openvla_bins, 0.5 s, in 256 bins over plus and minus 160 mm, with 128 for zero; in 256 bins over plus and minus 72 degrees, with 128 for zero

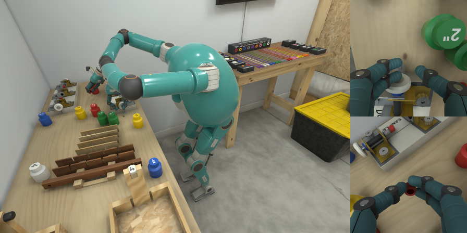R -533 -165 1138, -63 59 51, 25 -46 85, 5, tips 0 -11 144, 12 7 144, -12 16 147. L -310 -53 1017, 7 82 57, -93 26 -25, 20, tips 0 19 146, 12 -18 147, -12 -18 147. Base. Camera 1443, -7 -82 -57

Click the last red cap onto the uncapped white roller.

101 169 155 168 96 129 0 128 128 129 128 128 128 128 128 128 128 128 128 128 128 128 41 128 128 128 128 128 128 128 128 128 128 128 128
